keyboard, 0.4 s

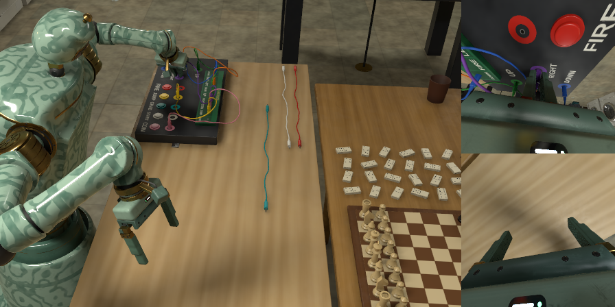R -146 847 817, 31 94 -15, -45 1 -89, 110. L -190 1022 1847, 16 86 49, -95 0 31, 10. Base. Camera 1840, 0 60 80, 100 -1 0

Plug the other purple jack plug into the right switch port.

L> a1 z15
